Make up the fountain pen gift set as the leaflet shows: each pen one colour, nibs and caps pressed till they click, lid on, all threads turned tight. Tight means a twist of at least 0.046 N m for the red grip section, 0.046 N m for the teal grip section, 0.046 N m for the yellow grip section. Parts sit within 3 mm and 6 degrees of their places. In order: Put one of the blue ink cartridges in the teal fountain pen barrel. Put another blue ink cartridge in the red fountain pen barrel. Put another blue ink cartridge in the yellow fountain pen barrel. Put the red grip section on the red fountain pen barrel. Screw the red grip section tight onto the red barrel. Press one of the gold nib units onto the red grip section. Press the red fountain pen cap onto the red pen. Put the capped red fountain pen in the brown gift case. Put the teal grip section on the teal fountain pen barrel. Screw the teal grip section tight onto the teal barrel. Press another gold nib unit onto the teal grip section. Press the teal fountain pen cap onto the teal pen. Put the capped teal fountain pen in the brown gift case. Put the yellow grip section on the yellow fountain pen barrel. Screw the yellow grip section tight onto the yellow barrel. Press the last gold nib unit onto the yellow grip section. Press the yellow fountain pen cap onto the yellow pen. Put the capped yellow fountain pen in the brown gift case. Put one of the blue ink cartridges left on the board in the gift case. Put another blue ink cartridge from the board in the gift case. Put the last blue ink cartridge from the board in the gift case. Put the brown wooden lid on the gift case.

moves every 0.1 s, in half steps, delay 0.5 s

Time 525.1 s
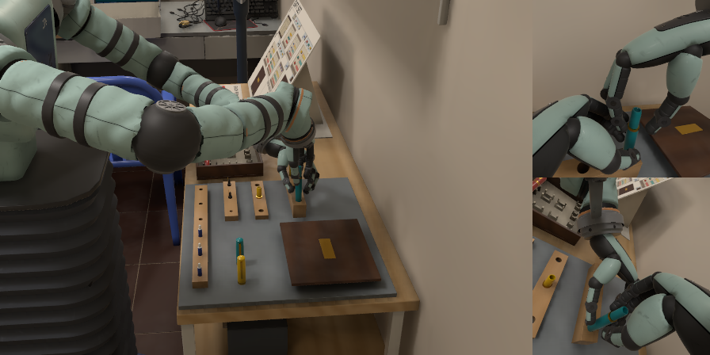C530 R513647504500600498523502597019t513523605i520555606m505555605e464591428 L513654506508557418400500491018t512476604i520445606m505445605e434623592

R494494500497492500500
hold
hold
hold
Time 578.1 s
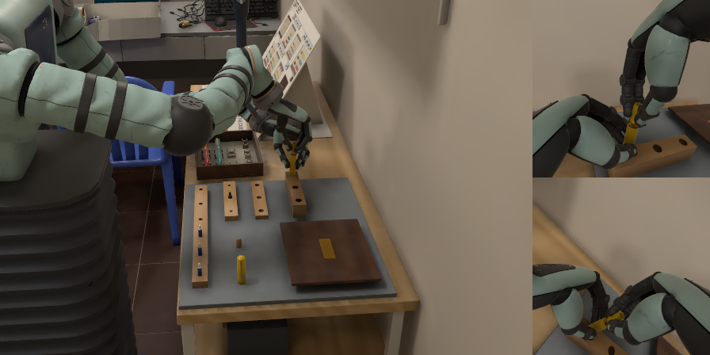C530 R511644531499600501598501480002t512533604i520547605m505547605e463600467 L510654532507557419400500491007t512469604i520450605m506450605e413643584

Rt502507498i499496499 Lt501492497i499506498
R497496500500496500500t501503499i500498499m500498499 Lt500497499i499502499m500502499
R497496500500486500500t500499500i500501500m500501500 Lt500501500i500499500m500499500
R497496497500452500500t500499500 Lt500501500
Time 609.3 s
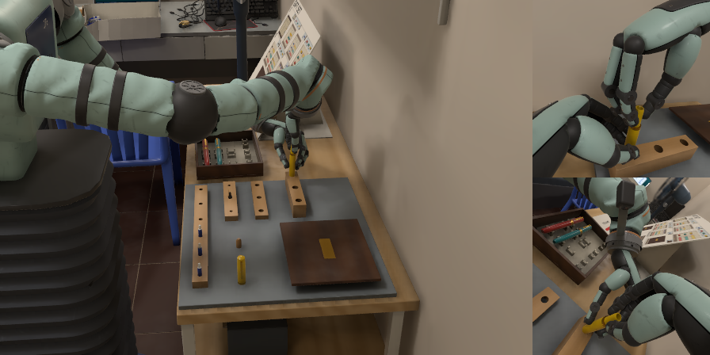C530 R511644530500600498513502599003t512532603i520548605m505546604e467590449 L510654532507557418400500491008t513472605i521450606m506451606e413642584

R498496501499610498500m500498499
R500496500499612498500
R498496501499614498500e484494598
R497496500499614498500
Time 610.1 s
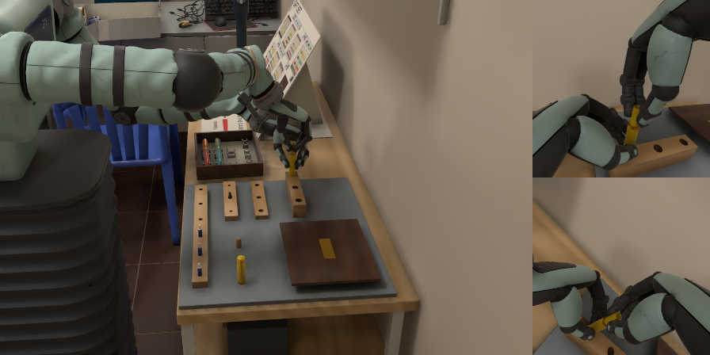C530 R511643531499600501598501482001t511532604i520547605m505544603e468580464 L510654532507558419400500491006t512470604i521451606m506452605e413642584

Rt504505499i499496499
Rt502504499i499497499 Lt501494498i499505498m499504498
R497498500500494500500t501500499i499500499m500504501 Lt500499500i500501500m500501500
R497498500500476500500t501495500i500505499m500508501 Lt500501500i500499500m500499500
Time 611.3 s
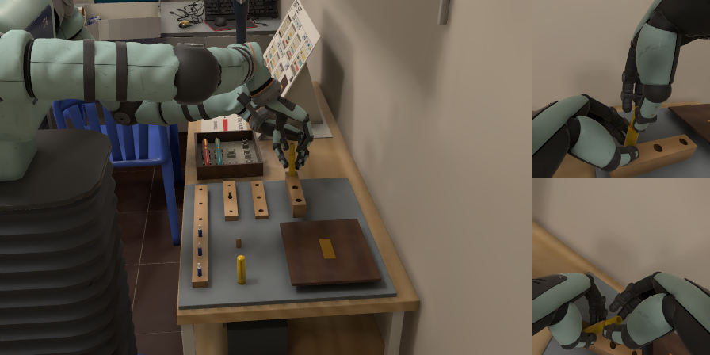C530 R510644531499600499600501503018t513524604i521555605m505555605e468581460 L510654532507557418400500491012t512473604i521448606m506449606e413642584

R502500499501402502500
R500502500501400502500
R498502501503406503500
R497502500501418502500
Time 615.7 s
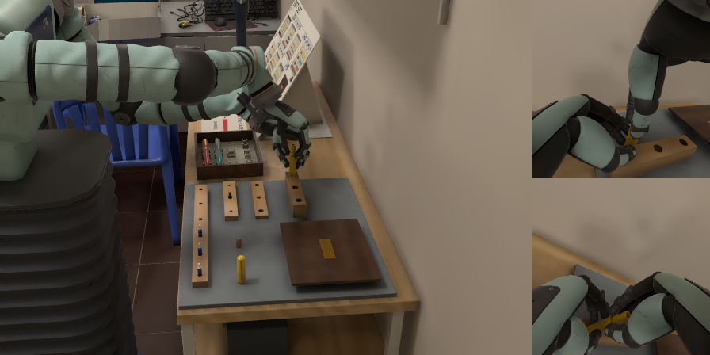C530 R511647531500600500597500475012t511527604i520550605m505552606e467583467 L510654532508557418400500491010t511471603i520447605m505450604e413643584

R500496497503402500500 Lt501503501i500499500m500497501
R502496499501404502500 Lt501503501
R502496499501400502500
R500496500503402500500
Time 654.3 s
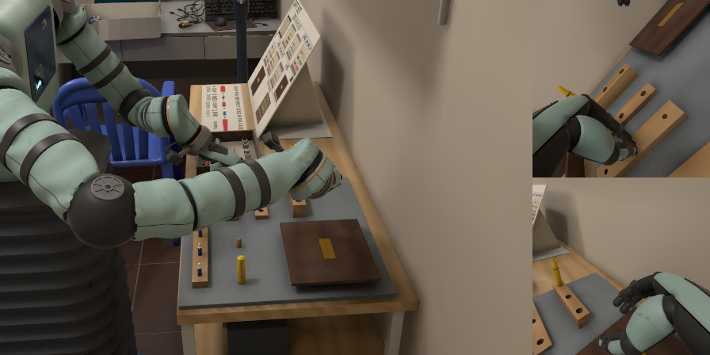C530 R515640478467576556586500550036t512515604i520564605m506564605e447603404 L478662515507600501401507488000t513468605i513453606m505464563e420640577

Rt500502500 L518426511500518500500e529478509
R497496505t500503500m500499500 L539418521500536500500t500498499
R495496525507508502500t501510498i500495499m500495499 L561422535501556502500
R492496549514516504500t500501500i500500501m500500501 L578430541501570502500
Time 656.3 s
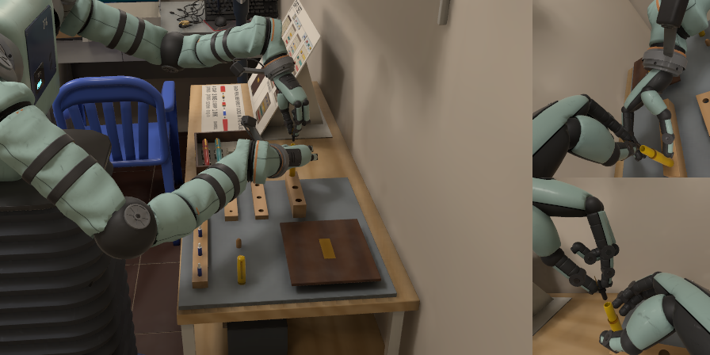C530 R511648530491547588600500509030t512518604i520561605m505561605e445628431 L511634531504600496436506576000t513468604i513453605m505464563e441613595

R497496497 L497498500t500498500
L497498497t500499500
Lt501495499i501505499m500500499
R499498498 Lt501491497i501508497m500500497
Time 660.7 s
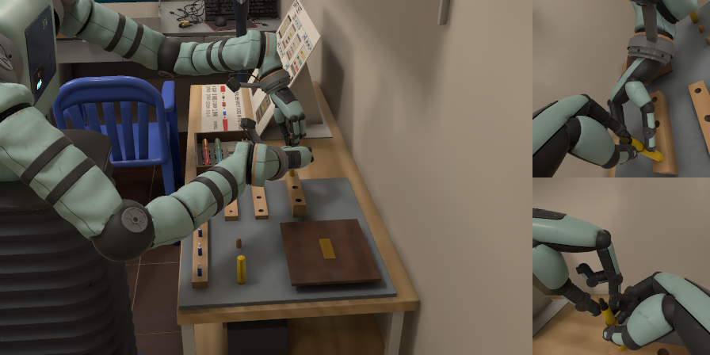C530 R511648529493545589600500508011t511524605i520548605m505548606e444628430 L510641530507600501436504577001t511471604i513450606m506463556e439616595

R481466416477490491500 L484454524500502500500m500500504
R466476405461486486500 L464464560500506503500e478492548
R458482402452482484500 L451476584500506506500
R455484402449480483500 L449484594501506507500
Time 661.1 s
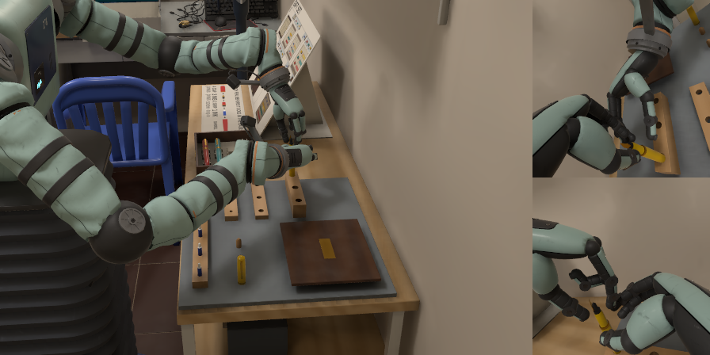C530 R511644523493547588600499509035t512514605i520561605m505562606e444626424 L509638530507600501436504577015t512480605i513441606m506463558e440614595

R455488402449480483500 L452490588501508507500
R457496400450480482500 L459492575499506508500
R460506398453482485500 L467492560500504506500
R464522399457484487500 L475492545501504504500
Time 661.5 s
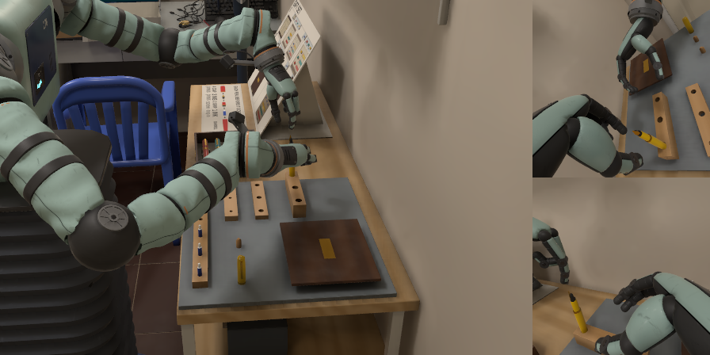C530 R505639502491569572598493519045t512511605i520567605m505568606e443612405 L503631541506600500438503578017t512481605i513439606m506463562e435612605

R469530405460486487500 L482494528
R471530414464488489500 L492498512
R473528426471488491500
R479524439475490492500
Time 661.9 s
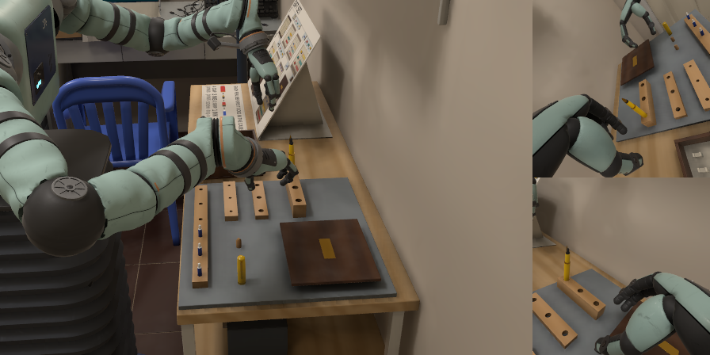C530 R495640479494591540593491535045t513510605i520567605m505568606e436595390 L495629558502600500441501581018t512482605i513439606m506463562e426609618

R484518451479494494500
R486512462485494495500
R490506477489496496500
R495502491
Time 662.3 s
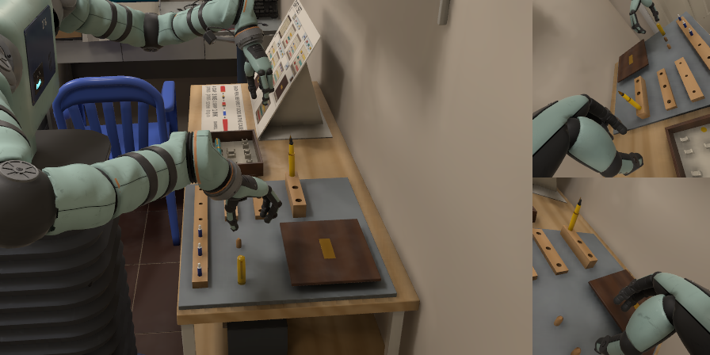C530 R489647459500599515589493546045t513510605i520567605m505568606e427587382 L493629562501600501442500582018t512482605i513439606m506463562e424608621

hold
hold
L497496500
R497496500
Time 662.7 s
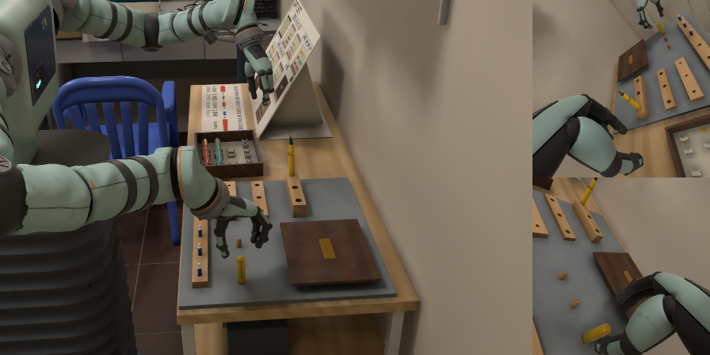C530 R486650450504600503586496550045t513510605i520567605m505568606e423584380 L493629562500600501442500582018t512482605i513439606m506463562e424608621

hold
Lt500504501i500496501m499500504
Lt500512501i502487501m499497519
Lt500522501i504478500m498478537
Lt501524498i506479498m498459538
Lt501519497i505484497m499451524
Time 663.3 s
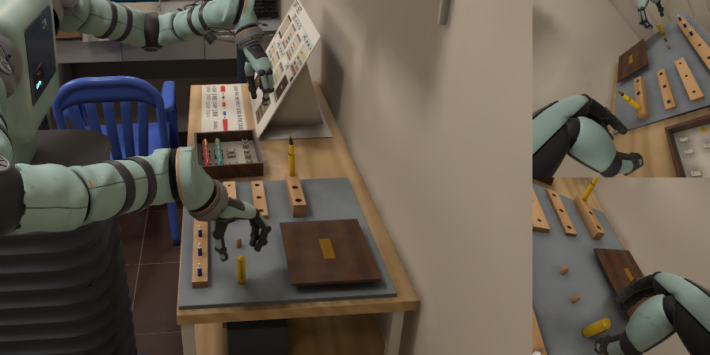C530 R486650450503600502586496550045t513510605i520567605m505568606e423584380 L493629562500600501442500582018t512482605i513439606m506463562e424608621

Li504492498m502467508
Lt500504499m502481501
Lm502493500
hold
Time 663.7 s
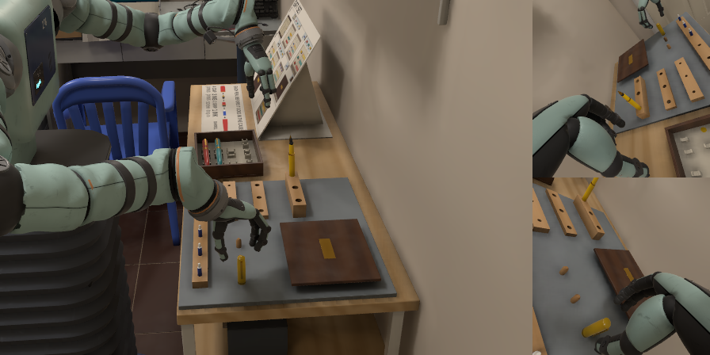C530 R486650450503600502586496550045t513510605i520567605m505568606e423584380 L493629562500600501442500582055t512501606i516419606m503447597e424608621

R498498501t500505500i500497500m500497500
R498504501500498500500t500507500i500495500m500495500
R499512498m500495500
R497514500502498499500t500506500i500495500m500494500
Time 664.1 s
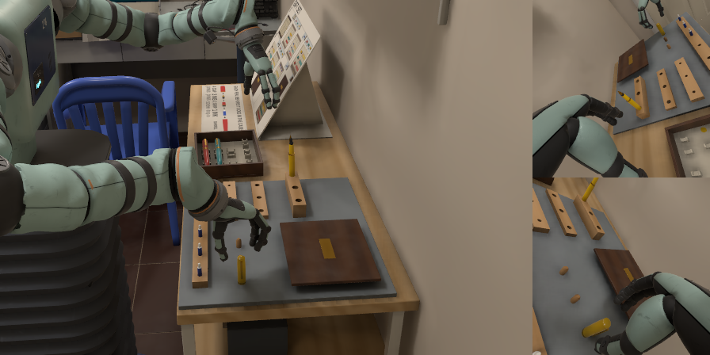C530 R486650450503600502586496550045t513510605i520567605m505568606e423584380 L493629562500600501442500582080t513510603i520412605m505411606e424608621

R498514501t500505500i500495500m500494500
R500512500t500505500i500495500m500494500
R497510500t500506500i500495500m500494500
R497508500t500506500i500494500m500494500
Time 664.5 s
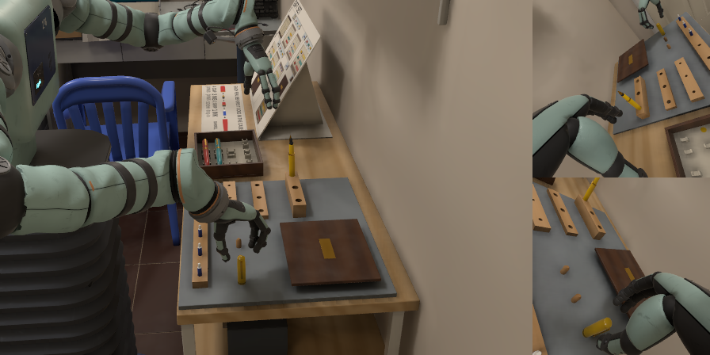C530 R486652449503600502586496551036t513516605i520563605m505564606e423585380 L493629562500600501442500582080t513510603i520411604m505411606e424608621

R498506501t500506500i500494500m500494500
Rt500506500i500494500m500494500
Rt500506500i499494500m500494500
Rt500506500i499494500m500494500
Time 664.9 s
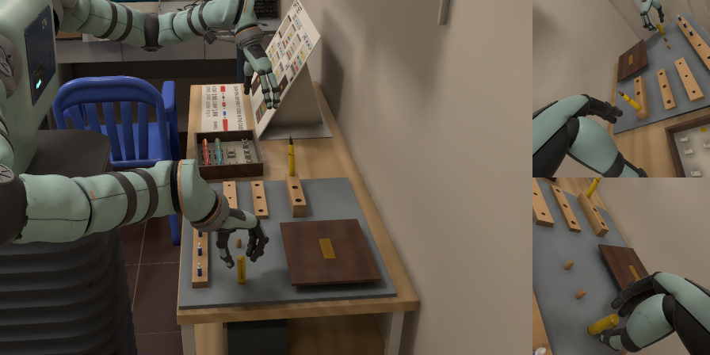C530 R486656450504600503586495551024t513521605i520558605m505557606e423588380 L493629562500600501442500582080t513510603i520411604m505411606e424608621

Ri500494500m500494500
Rt500505498i500498499m500498499
Rt501511496i499496498m500497497
Rt501516494i498495497m500495496
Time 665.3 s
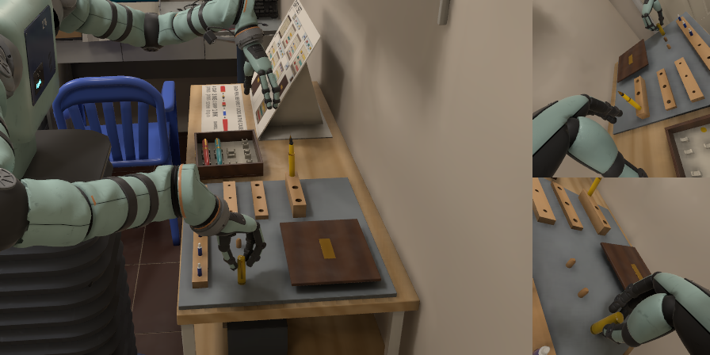C530 R486657450504600503586495551010t513528605i520551606m505550606e423589381 L493629562500600501442500582080t513510603i520411604m505411606e424608621

Rt501516494i498494497m499493496
R497494500t501514495i498493497 Lt500498501i500503501m500502500
R497474500e504478499 Lt500492501i500508501m500508500
R498450501m500493497 Lt500489501i500512501m500511500
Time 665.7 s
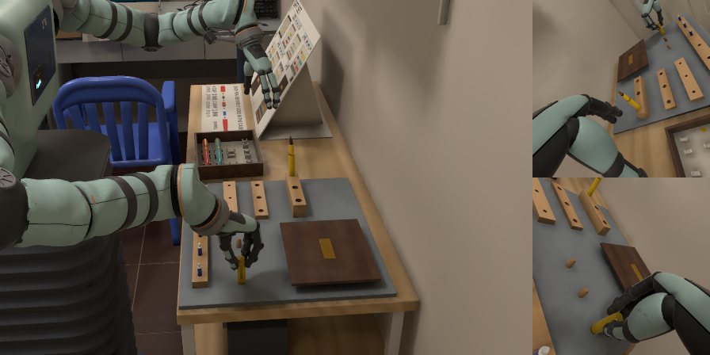C530 R486657450504600503586495551007t513529605i520549606m505548606e423589381 L493629562500600501442500582080t513510603i520411604m505411606e424608621

R500426506500502500500 Lt500488501i500510500m500511500
R502412517500506500500 Lm500511500
R512422551500518500500 Lt500494499i500506499m500512500
R522442584500530500500 Lt500497498i500508499m500505499
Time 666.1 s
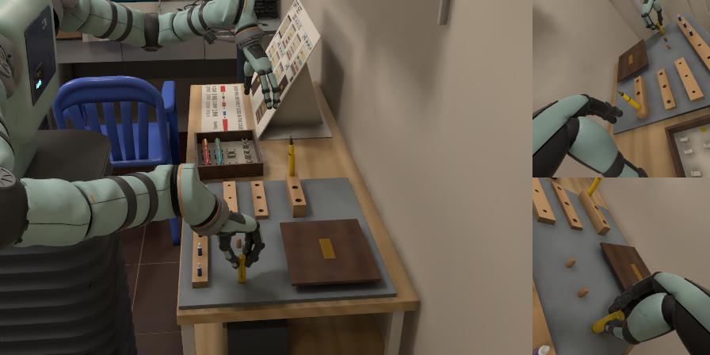C530 R486655449504600503586495551005t513531604i520549605m504548605e423586380 L493629562500600501442500582080t513509604i520415606m505413605e424608621

R529456604500536500500 Lt500493499i500503500m500505500
R530462612500538500500 Lt500496500i500504500
R530466612500538500500e608522613 Lt500495500
R527466611500538500500 Li500504500m500502500
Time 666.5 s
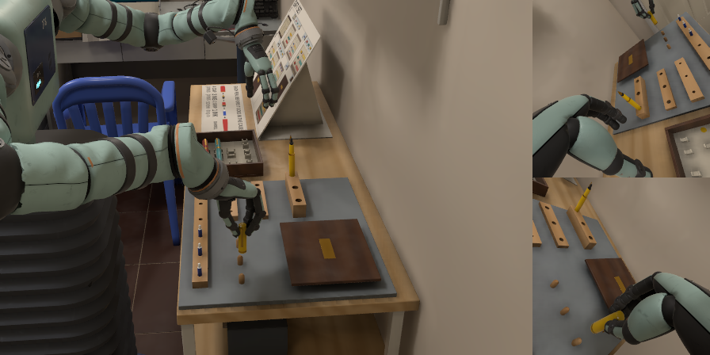C530 R488638455504600502589495545006t513531605i520549605m505548605e427580381 L493628562500600501442500582057t513496605i520426606m505427606e424608621

R526464610499538498500 Lt500499500i500501500m500501500
R527464611499540498500 Lt500499500
R527466611502540499500
R526468607502538499500
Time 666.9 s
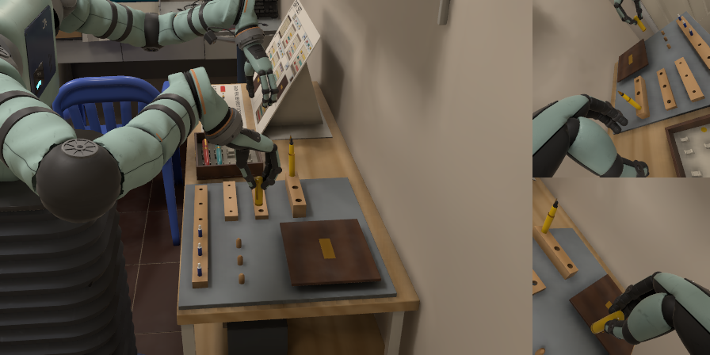C530 R495630478503600502598496518006t513531605i520549605m505548605e450588401 L493629562500600501442499582046t513491605i520431606m505432605e424608621

R525476600499536498500t500513495m500494497
R523488591500532497500
R518502574502526499500
R515514558502522499500
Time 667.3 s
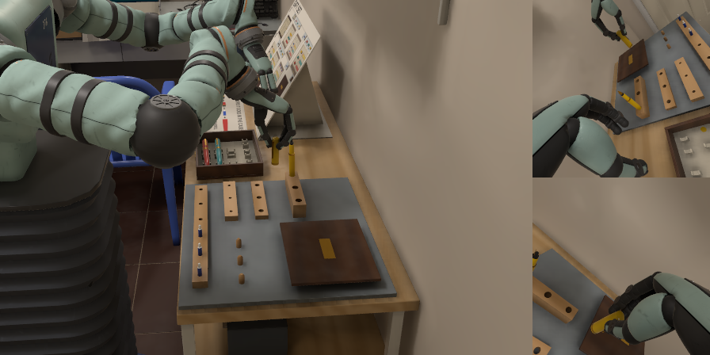C530 R502623503503600500599497488006t513531605i520549605m505548605e466584431 L493629562500600501442500582044t513489605i520433606m505433605e424608621

R511518543502518499500
R508516530502512499500
R503508513
R498500501
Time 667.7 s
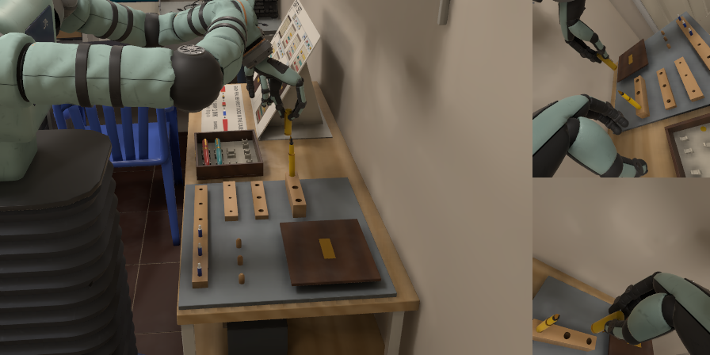C530 R508620523503600498593496464006t513531604i520549605m505548605e469578459 L493629562500600501442500582043t513489605i520433606m505433605e424608621

R497498497502500499500
hold
hold
hold
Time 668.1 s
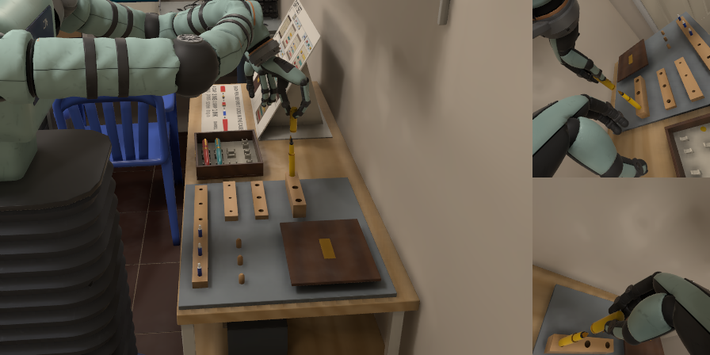C530 R510624531503600498589496455006t513531604i520549605m505548605e466580470 L493629562500600501442500582043t513489605i520433606m505433605e424608621

R492504497500500497500t499513495
R486510496499500493500
R489516496
R495522497
R499526498
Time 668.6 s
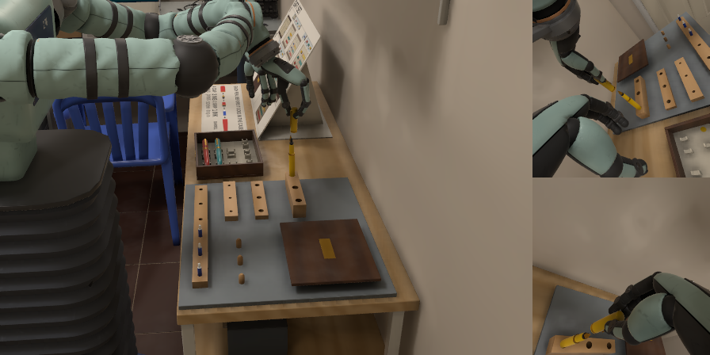C530 R510624531504600498589496455006t513531604i520549605m505548605e466580470 L493629562500600501442500582043t513489605i520433606m505433605e424608621

R500526497
R500526497
R497524497
R497520497
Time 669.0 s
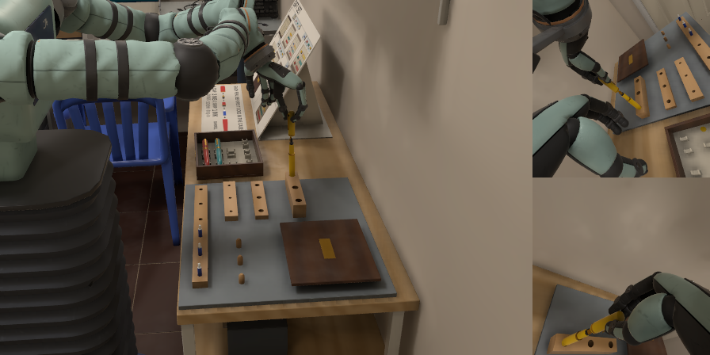C530 R509627531507600498589493455006t512531604i520549605m505548605e466582469 L493629562500600501442500582043t513489605i520433606m505433605e424608621

R497518497
R497516497
R497518497
R500518497
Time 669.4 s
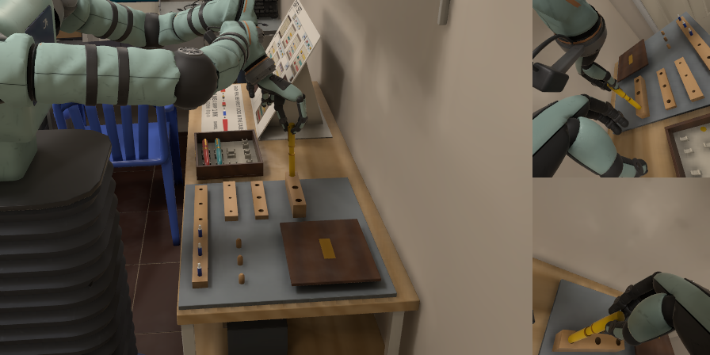C530 R509634531507600498589493455006t512531604i520549605m505548605e466586470 L493629562500600501442500582043t513489605i520433606m505433605e424608621

Rt502514495
hold
hold
R497514497
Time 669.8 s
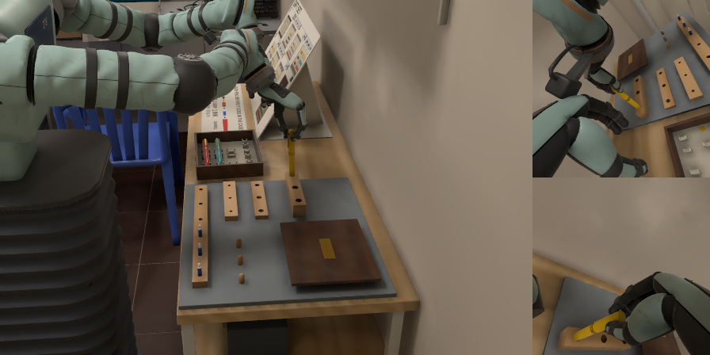C530 R509637531507600500589494455006t512531604i519549605m505548605e465587469 L492629562500600501442500582043t513489605i520433606m505433605e424608621

Rt501511497i499495499m500495499
R497510497t500504499i500498499m500498499
R499508498t500499500i500501500m500501500
R499506498t500499500i500501500
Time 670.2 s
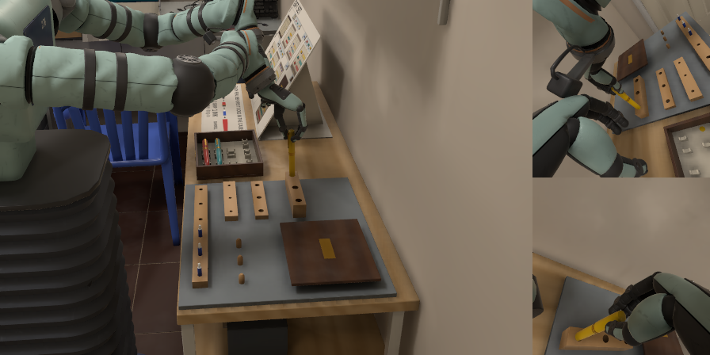C530 R509637531507600500589494455006t512530604i519549605m505548605e465588469 L493629562500600501442500582043t513489605i520433606m505433605e424608620

R497502497t500498500i500502500m500502500
R497498497t500498500i500502500m500503500
R497492497t500494500i500506500m500507500
R497474497t500490500i500510500m500511500
R498456491497500497500i500508500m500509501 L498496494502500499500
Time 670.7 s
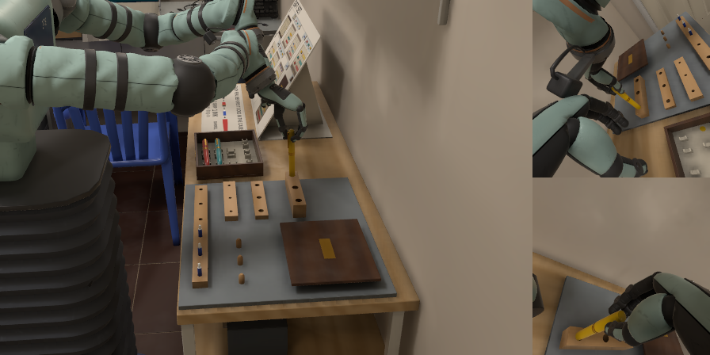C530 R509637531506600501589495455009t512529605i520550605m505549605e465588469 L493629562500600501442500582043t513489605i520433606m505433605e424608621

R504452462510494497500t501494500m500505501 L499500480511498491500e508512488
R510458428526486496500t501498500 L500504460523494478500
R515470398537480497500 L502508441537492466500
R519480381543474498500 L503508424546490458500
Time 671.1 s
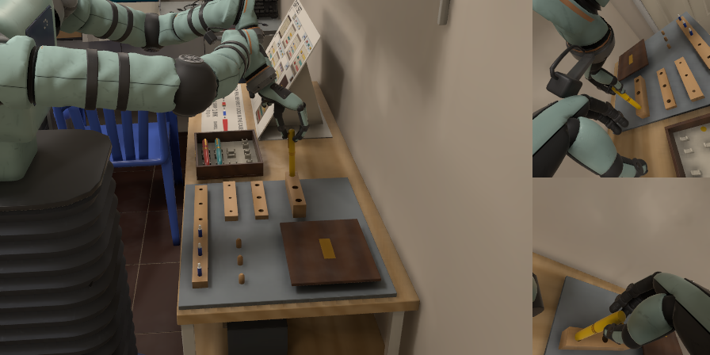C530 R509635531506600499589494455020t512524605i520556605m505556605e466586469 L493629562500600500442500582043t513489605i520433606m505433605e424608621

R521484377546472498500 L504510415552488453500e545528427
R521488377547474497500 L504512412554488449500e548538406
R521496380547474497500 L504514412554486446500m500499500
R519502384546472495500 L505516414555486445500
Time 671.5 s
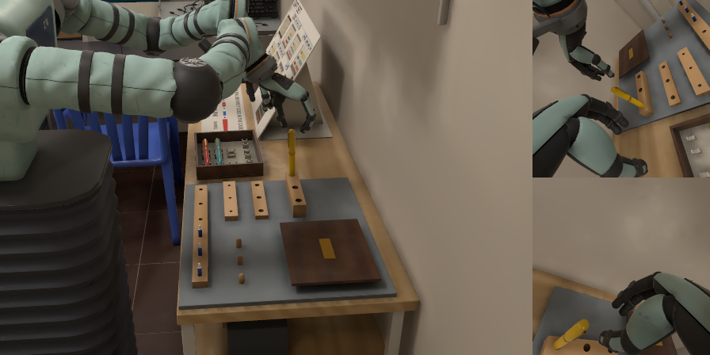C530 R512627518509598517593498463030t513518605i520560605m505561606e468585445 L494630555516597517439496579043t513489605i520433606m505433605e427610617

R518502389543474495500 L505514414557488446500
R518504401540478495500 L507518415555488448500
R517502415536482496500 L510520426554488449500e517502391
R515502429529486497500 L514522446548490454500e513494407
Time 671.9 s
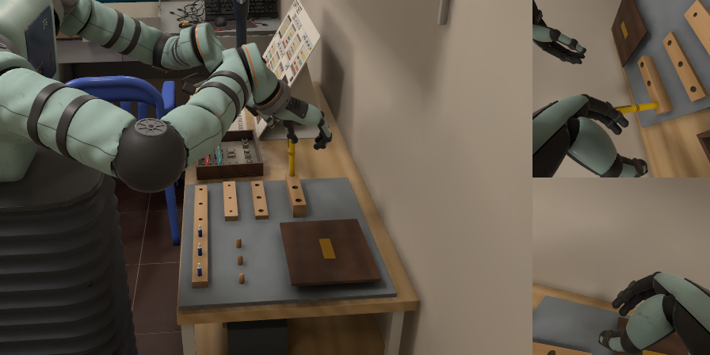C530 R516625492504586551599505484030t513518605i520560605m505561606e455592408 L496633538545571554429492570043t513489605i520433606m505433605e437618597

R513500447523490496500 L523524490531494471500e509490458
R507500465516492497500 L533526532515498487500
R503498485509494498500 L532520546
L523514539
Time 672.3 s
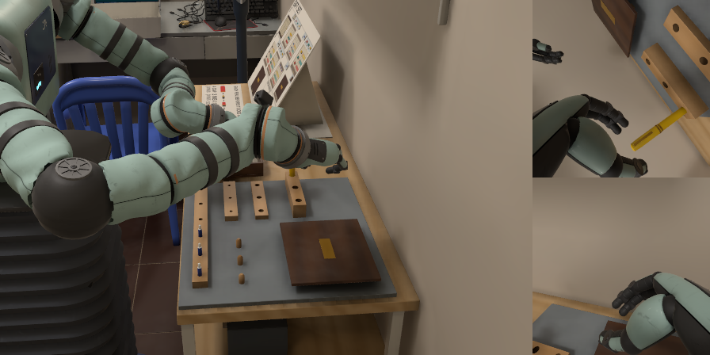C530 R519625471496567574600504503030t513518605i520560605m505561606e440593392 L499635520557521579419496559044t513489605i520433606m505432605e441622571

R496498501 L510506521
hold
hold
hold
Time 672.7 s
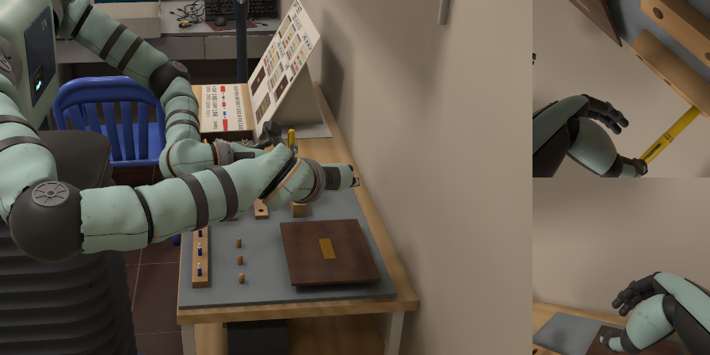C530 R522626462492557582600500509030t513518605i520560605m505561606e436599391 L505640522557500582418500557044t513489605i520433606m505432605e443620568

hold
hold
R497496505 L497496505
R497496505 L497496505
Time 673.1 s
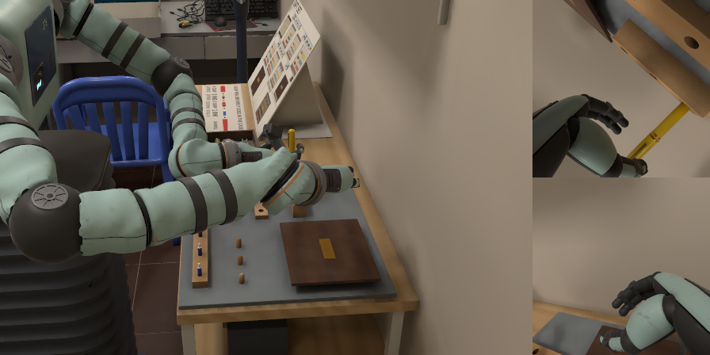C530 R521626462492557582600500510030t513518605i520560605m505561606e436599391 L507641524557501582418500557044t513489605i520433606m505432605e443619569

hold
hold
L498498510502510496500t500498500i500502500m500502500
L499498517502518493500t500495500i500505500m500505500
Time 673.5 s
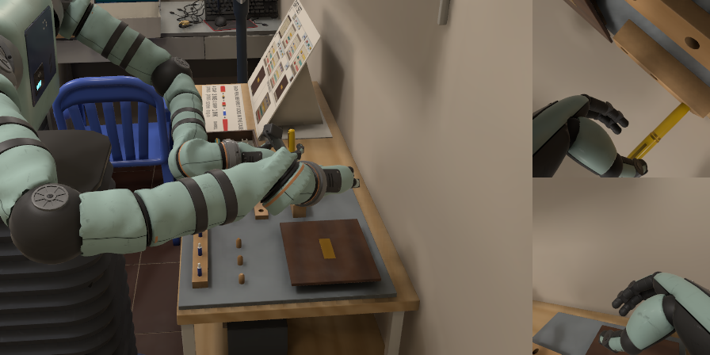C530 R522626462492557582600500510030t513518605i520560605m505561606e436599391 L507641525557501582418500557044t513489605i520433606m505432605e443619570

L501496520500516494500i500505500m500505500
L503496519500512497500t500495500i500506500m500505500
R497496503 L505498515t500496500i500506500m500505500
L505498512t500496500i500506500m500505500
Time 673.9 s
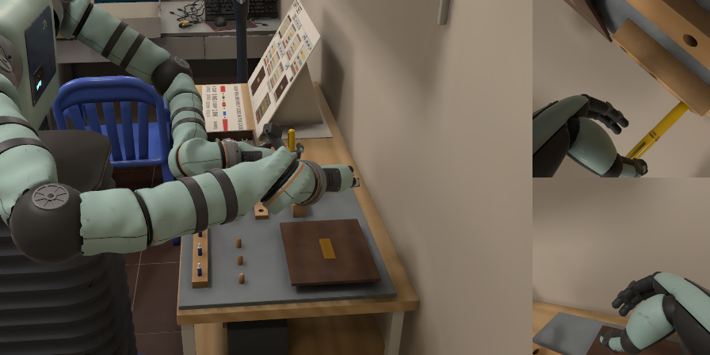C530 R522626462492557582600500510030t513518605i520560605m505561606e436599391 L507641525559499581419500559043t513489605i520433606m505432605e443619572

L505496509t499496500i500506500m500505500
L505496509t499496500i500506500m500505500
Lt500496500i500506500m500505500
Lt500495500i500506500m500505500
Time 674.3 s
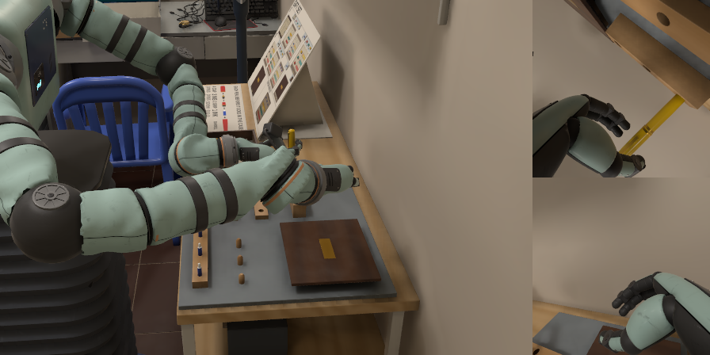C530 R522626462492557582600500510030t513518605i520560605m505561606e436599391 L508641529567497575425502567032t513483605i520440606m505438605e445616578

Lt500495500i500506500m500505500
Lt500495500i500506500m500506500
Lt500495500i500506500m500506500
Lt500495500i500506500m500506500
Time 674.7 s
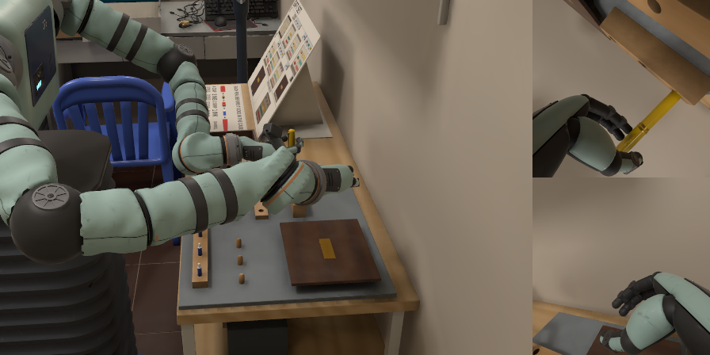C530 R522626462492557582600500510030t513518605i520560605m505561606e436599391 L509641530566497575425502566021t513479605i520447606m505444605e445615579

Lt500500499i500501499m500506500
Lt500497499i499502498m500502499
Lt501491498i498507498m500502498
Lt501484496i498509498m500503497
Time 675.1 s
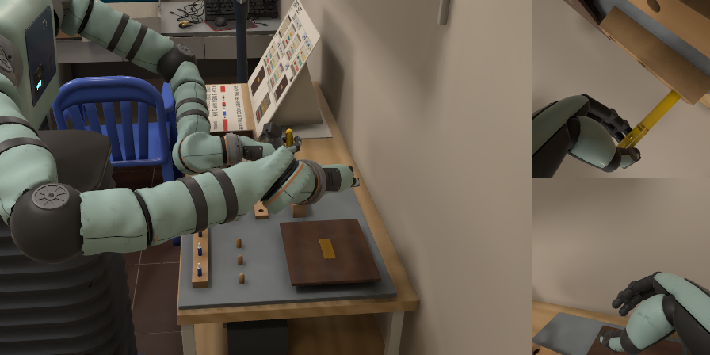C530 R521626462492557582600500510030t513518605i520560605m505561606e436599391 L509641530566497575425502566010t513475605i520452606m505451606e445615579

Lt502481494i498511497m499506497
Lt501483495m499507497
Li497511496
Lt501484494
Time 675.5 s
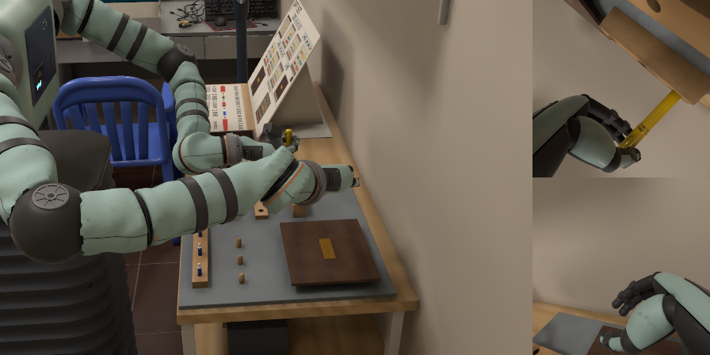C530 R522626462492557582600500510030t513518605i520560605m505561606e436599391 L509641530566497575425502566008t513474605i520454606m505454605e445615579

hold
hold
Rt500495500i500505500m500505500 L497488503
Rt500490500i500510500m500510500 L497480503e507486502
